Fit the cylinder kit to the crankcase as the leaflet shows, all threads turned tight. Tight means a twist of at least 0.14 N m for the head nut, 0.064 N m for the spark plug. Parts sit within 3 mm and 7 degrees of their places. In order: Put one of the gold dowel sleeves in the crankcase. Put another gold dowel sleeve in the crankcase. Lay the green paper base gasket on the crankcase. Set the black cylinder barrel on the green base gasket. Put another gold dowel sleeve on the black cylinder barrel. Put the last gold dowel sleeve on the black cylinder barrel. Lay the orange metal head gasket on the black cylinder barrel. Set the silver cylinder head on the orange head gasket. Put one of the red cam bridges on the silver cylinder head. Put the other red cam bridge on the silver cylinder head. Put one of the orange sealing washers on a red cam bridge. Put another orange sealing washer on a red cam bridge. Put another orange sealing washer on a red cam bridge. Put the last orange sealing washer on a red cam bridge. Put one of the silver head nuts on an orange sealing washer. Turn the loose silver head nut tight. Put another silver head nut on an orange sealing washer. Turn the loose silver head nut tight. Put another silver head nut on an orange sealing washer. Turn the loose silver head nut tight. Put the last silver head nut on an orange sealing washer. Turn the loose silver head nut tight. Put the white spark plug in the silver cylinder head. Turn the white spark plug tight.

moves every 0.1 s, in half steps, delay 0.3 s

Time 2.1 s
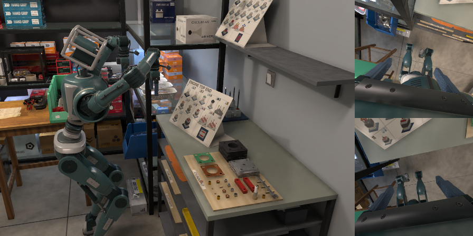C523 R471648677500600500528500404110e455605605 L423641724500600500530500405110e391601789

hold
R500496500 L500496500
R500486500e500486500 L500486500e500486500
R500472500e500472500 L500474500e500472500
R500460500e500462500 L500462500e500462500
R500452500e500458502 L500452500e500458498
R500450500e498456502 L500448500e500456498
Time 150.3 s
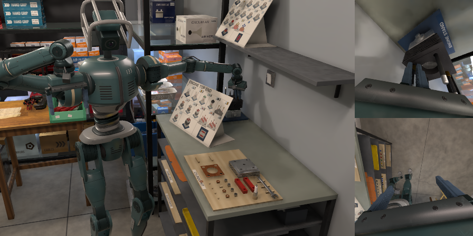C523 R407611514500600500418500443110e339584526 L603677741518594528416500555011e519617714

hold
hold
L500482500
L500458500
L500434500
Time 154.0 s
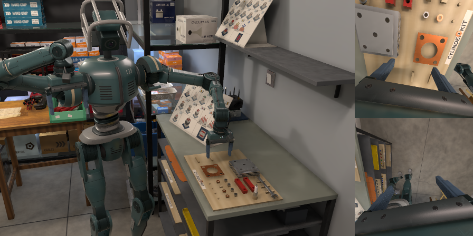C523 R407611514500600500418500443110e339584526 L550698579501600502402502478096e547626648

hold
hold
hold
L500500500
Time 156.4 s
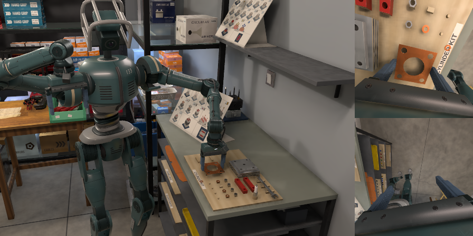C523 R407611514500600500418500443110e339584526 L546704572500600500404500474087e546629643

hold
hold
hold
B496501500
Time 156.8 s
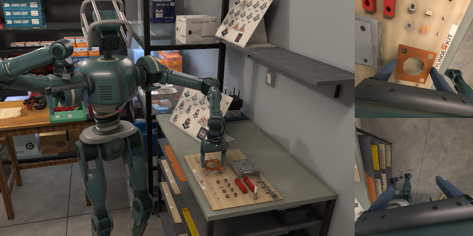C523 R407611514500600500418500443110e339584526 L546702572500600500404500474087e546628644

B485505500
B469510500
L500498506498500500500 B457515500
L500496506 B451517501
B452516501
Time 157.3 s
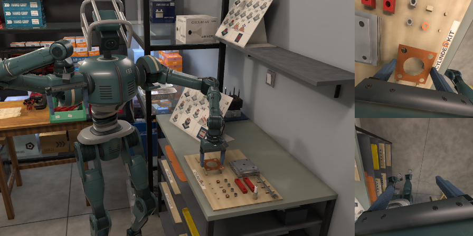C523 R405612519500600501418500443110e337584533 L544702578500600501404500474087e544628650

B460513500
B474509500
hold
hold
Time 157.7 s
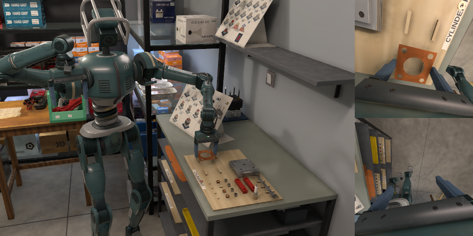C523 R399611541500600500418500443110e331584553 L538701599500600499404500474087e538628671

hold
hold
hold
hold
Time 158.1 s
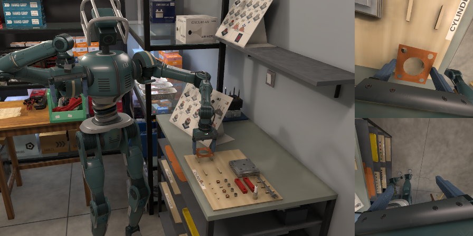C523 R399612543500600501418500443110e330584555 L538702601500600500404500474087e538628673

hold
hold
hold
L521488510502500500500
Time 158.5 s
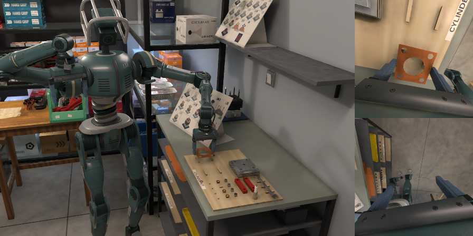C523 R399611543500600501418500443110e330584555 L538702601500600500404500474087e538628673

L549478522504500500500
L576464534506502500500
L595456543508502499500
L605450548510502497500
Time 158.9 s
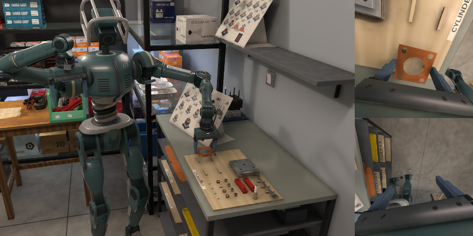C523 R399611543500600500418500443110e330584555 L543699603500600501404500474087e538626675

L608450552510502497500
L610450554510504495500e504472502
L612450556511504493500
L610450560511502493500
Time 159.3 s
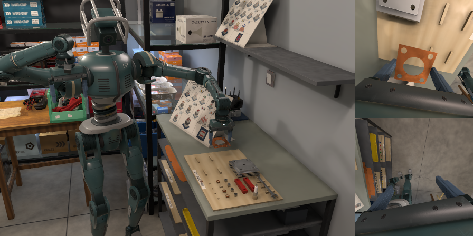C523 R399611543500600500418500443110e330584555 L564689614501600508403503475087e539622678

L605452566511502493500
L599454575513504493500
L588456587513502493500
L573462602510500495500
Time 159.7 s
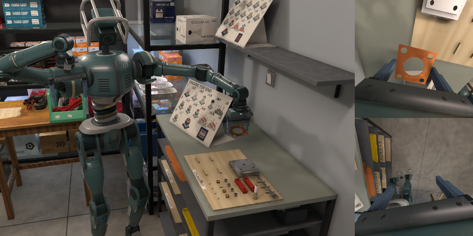C523 R399611543500600500418500443110e330584555 L588679627505599516403509478087e539617677

L558466613510498497500
L541472623510496499500e502482552
L525476626510496501500
L513478629508496503500
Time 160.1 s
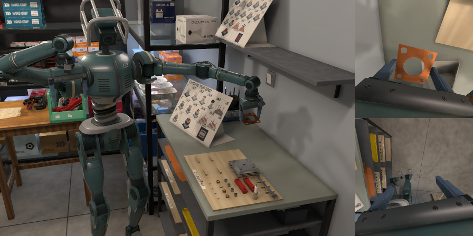C523 R399611543500600500418500443110e330584555 L604670649508597524403513479087e540615680

L502476631510498503500
L494472630510496503500
L487472627508496505500
L481474627508496507500
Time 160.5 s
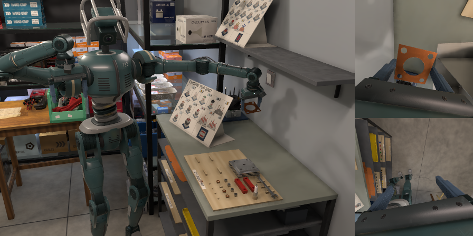C523 R399611543500600501418500443110e330584555 L607665677506595530403513478087e539612696

L476476629510496507500
L474480628510496507500
L474484628504496506500
L475492622486498503500e461508571
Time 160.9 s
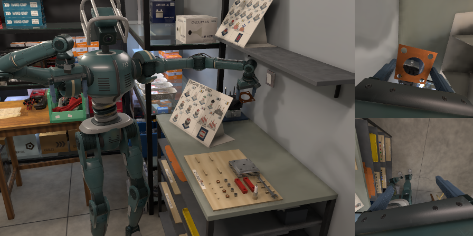C523 R399611543500600501418500443110e330584555 L603659704501593536404511475087e533611713

L475500618466500499500e452514575
Re502504498 L478504611456500497500e457518561
L479506601458500497500
L484508575468500498500
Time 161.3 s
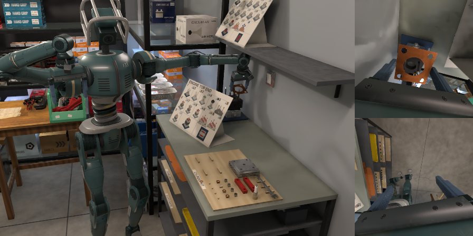C523 R399611543500600501418500443110e330584555 L598657728498595531404507473087e528612724

L488504551480500499500
L496500524
L499500508498500500500
hold
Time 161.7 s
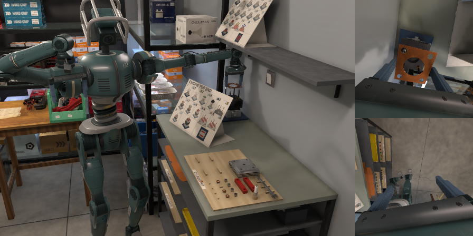C523 R399611543500600500418500443110e330584555 L593658748500600502404500472087e520615734

L500500498
hold
hold
hold
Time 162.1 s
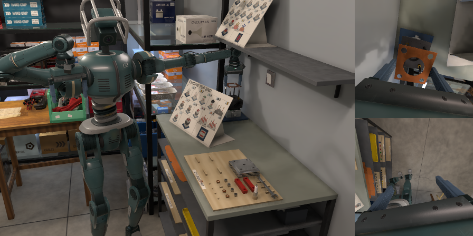C523 R399611543500600500418500443110e330584555 L593658749500600501404500472087e520614734

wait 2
L500502500
L500506500
L502510500
L502510500
L500510500
L500510500
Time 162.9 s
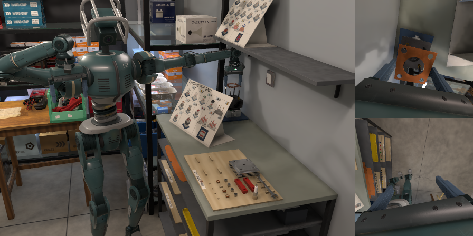C523 R399611543500600500418500443110e330584555 L593659749500600501404500472087e520615734

L500510500
L500508500
L500508500
L500508500
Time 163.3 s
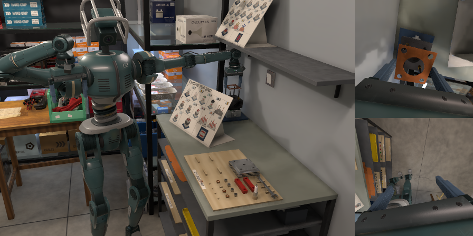C523 R399611543500600500418500443110e330584555 L593662749500600501404500472087e520615734

L500506500
L500508500500498500500
L500508500
hold
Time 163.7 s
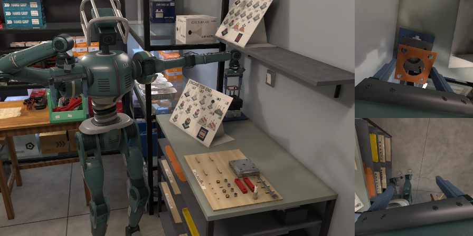C523 R399611543500600500418500443110e330584555 L593664749500600501404500472087e520615734

hold
L500502500
L500516500
L500528500
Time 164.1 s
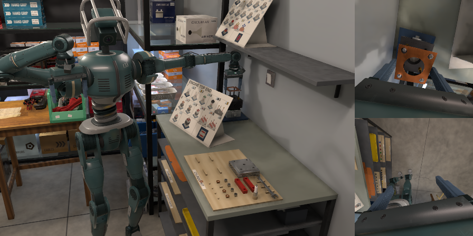C523 R399611543500600500418500443110e330584555 L593665749500600501404500472087e520615734

L500530500
L500524500
L500518500
L502514500
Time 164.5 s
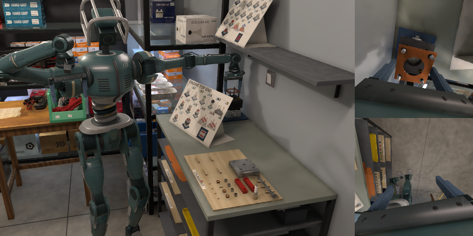C523 R399611543500600500418500443110e330584555 L593670749500600501404500472087e520616734

L502512500
L500512500
hold
hold
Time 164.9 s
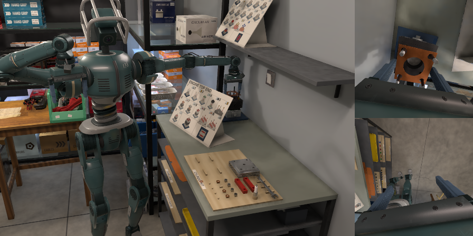C523 R399611543500600500418500443110e330584555 L593674749500600501404500472087e520616734

hold
hold
L500500500
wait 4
L500502500
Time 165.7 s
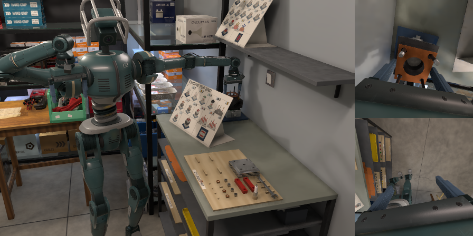C523 R399611543500600500418500443110e330584555 L593675749500600501404500472087e520616734

L500504498
L500506496
L500506498500502500500
L500504500
L500504500
hold
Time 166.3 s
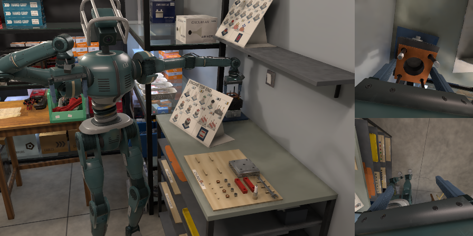C523 R399611543500600500418500443110e330584555 L593676749500600501404500472087e520616734

hold
L498500500
L498502498
L500502498
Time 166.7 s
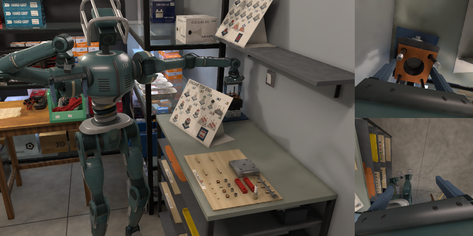C523 R399611543500600500418500443110e330584555 L593676749500600501404500473087e520616734

hold
L502500500
L502502500
L502502500
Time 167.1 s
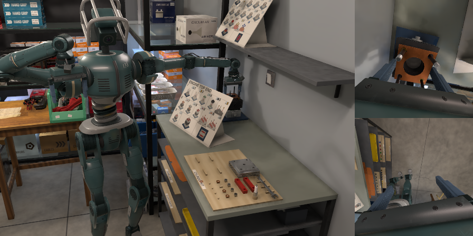C523 R399611543500600500418500443110e330584555 L593677748500600501404500473087e520616734

hold
L500500502
L500502502
L500504500
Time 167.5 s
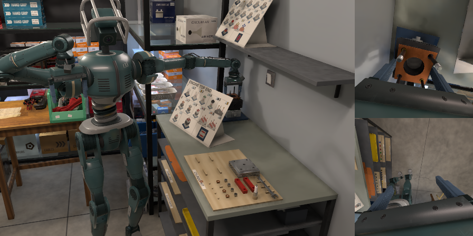C523 R399611543500600500418500443110e330584555 L593677748499600501404500473087e520616734

L500506500
L500506500
L500508500
L500508500
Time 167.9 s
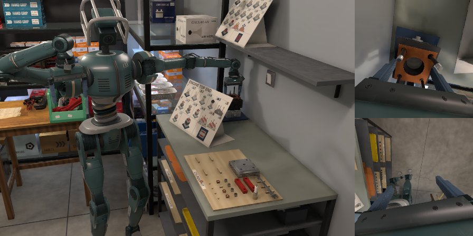C523 R399611543500600500418500443110e330584555 L593678748499600501404500473087e521616734

hold
hold
hold
hold
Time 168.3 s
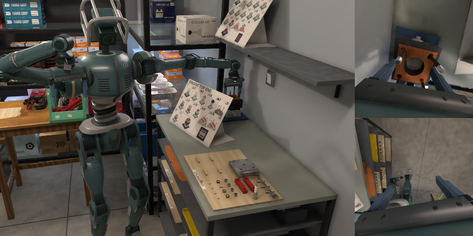C523 R399611543500600500418500443110e330584555 L593679748499600501404500473087e521617733

hold
L500500500500500500509
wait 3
L500488498
L498466498
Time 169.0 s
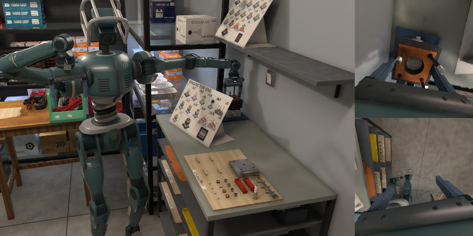C523 R399611543500600500418500443110e330584555 L593679748499600501404499473096e521617733

L498444500
L498428500
L498428498504500502500
L498438500514500505500
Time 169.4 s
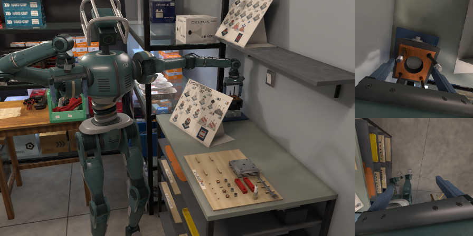C523 R399611543500600500418500443110e330584555 L593674748500600501404500473096e520616734

L500452502529500508500
L498466506547500513500
L498474506557502516500
L497476508555502514500
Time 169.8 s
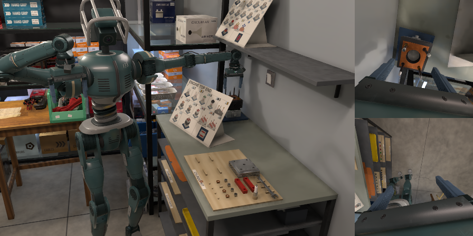C523 R399611543500600500418500443110e330584555 L593660749498600508404500472096e521614733

L498478506545500511500
L500484504533500510500
L500490502520500507500
L500496502508500503500
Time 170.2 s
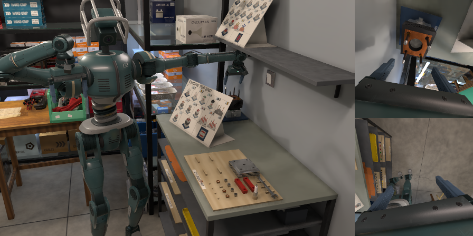C523 R399611543500600500418500443110e330584555 L593654750489590541404501473096e524612729

hold
hold
hold
hold
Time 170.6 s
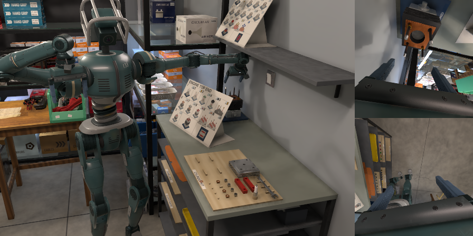C523 R399611543500600500418500443110e330584555 L593651750485582556404500473096e527612726

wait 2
L504508474501490492500
L508518444499478484500
L513524411498466476500
L512528389494456471500
L513528375490448469500
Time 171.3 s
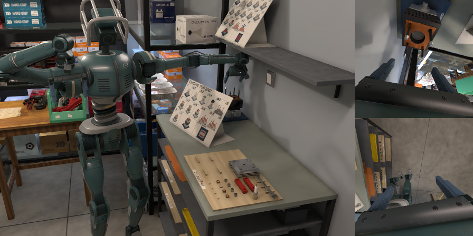C523 R399611543500600500418500443110e330584555 L593652749485582555405503470096e527612725

L512524370484444469500
L512522367482442469500
Re500500500 L512518367482440469500e517496461
L510518364480440472500e517494459
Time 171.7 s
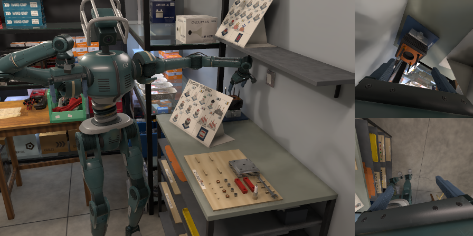C523 R399611543500600500418500443110e330584555 L596659723487588546424521438096e532613717

L510518364480438474500
L510522366480436478500
L508522366477436482500
L506522368477436484500
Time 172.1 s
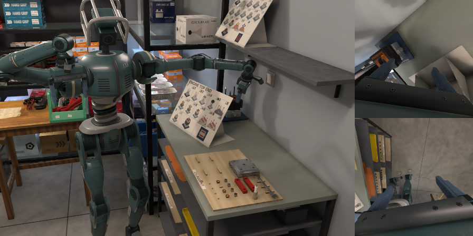C523 R399611543500600500418500443110e330584555 L599663694492596528463523410096e536612707

L504522370477436484500
L499524372475436490500
L495524373474436496500e505508454
L493526375474436498500e505510454
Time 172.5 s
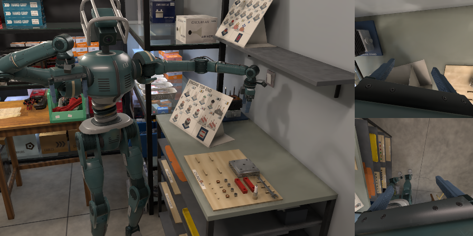C523 R399611543500600500418500443110e330584555 L600668665496599510511510401096e538615696

L489526377474436500500e501514462
L485528381474436502500
L481528382474436504500
L476530384471438510500
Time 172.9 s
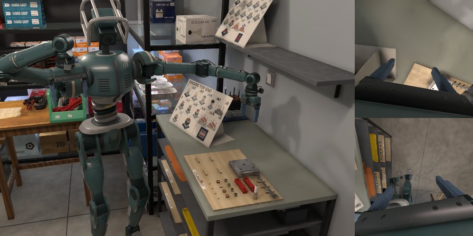C523 R399611543500600500418500443110e330584555 L599674637501599490555491417096e540617687

L472530386471438514500
L472528392471438516500
L472528396471440516500
L470528395471444516500e492518469
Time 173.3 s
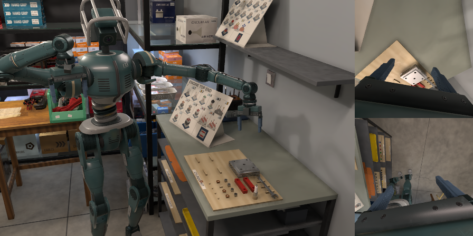C523 R399611543500600500418500443110e330584555 L595680612505596471587482454096e539622678

L468530395471448518500
L471534404473450518500
L478542420477456518500
L486546451485474511500
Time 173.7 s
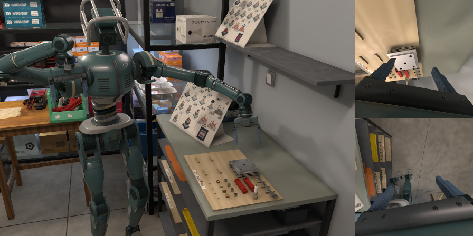C523 R399611543500600500418500443110e330585555 L589687589510588454599488499096e537627671

L493544479
L498528496
hold
hold
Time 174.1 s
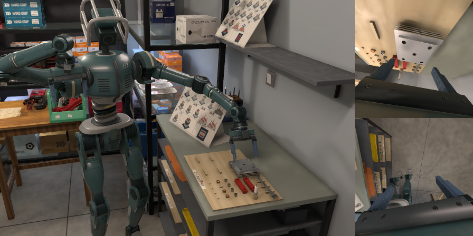C523 R399611543500600500418500443110e331585555 L584696574514583445597500525096e534634663

hold
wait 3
L500510500498500500500
L502520500498498502500
L502522500
